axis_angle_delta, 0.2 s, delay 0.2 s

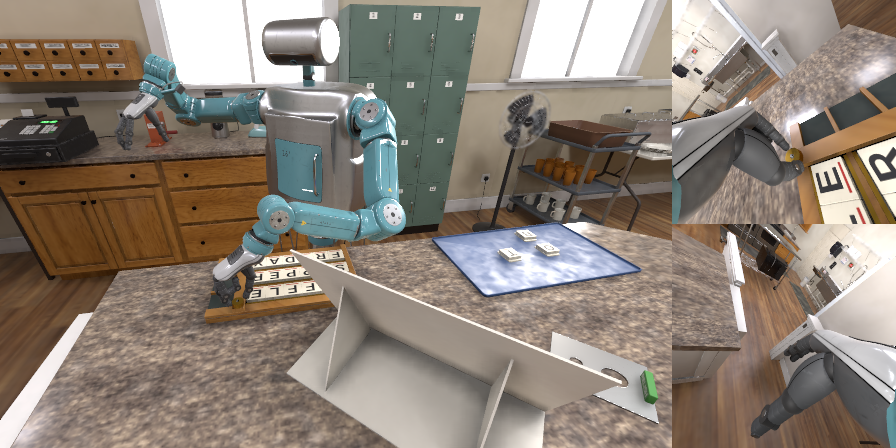R 421 -342 314, 0 0 -100, 100 0 0, 96, tips 15 -12 123, 21 106 124, 4 106 125. L 556 182 60, 0 0 -100, -89 45 0, 14, tips 20 -27 124, 15 -67 126, 7 -45 63. Base. Camera 864 675 542, -72 -51 -48, -57 82 -1

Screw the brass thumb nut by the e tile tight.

right position: 0.0 0.0 0.0
left position: 0.0 0.0 0.2; gripper: 2.0; thumb: -0.5 0.4 0.0; index: 0.1 -0.4 -0.1; middle: 0.0 0.1 1.1
base: 0.0 0.0 0.0
